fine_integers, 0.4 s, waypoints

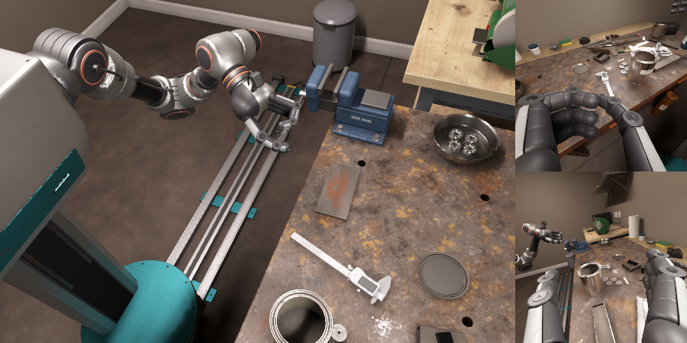R 642 -191 256, 22 97 -7, 97 -23 -10, 126, tips 0 -75 145, 23 74 147, 0 74 147, -23 74 147. L 478 323 209, 79 -44 -43, -53 -84 -11, 0, tips 0 0 145, 23 -11 108, 0 -12 108, -23 -11 108. Camera 680 -129 813, -30 50 -81, 91 40 -9
64193,-19059,25639,-14681,-10559,-12641,12610,0,-7529,14510,2303,7361,14675,0,7361,14675,-2303,7361,14675,47811,32320,20945,23727,-7669,15487,0,0,49,14486,2303,-1075,10819,0,-1151,10800,-2303,-1074,10819

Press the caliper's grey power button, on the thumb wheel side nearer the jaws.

64213,-19112,25643,-14676,-10554,-12652,12610,0,-7528,14510,2303,7361,14675,0,7361,14675,-2303,7361,14675,57581,24993,13109,26875,-5339,12012,0,0,-1,14402,2303,-1090,10888,0,-1200,10842,-2303,-1090,10888
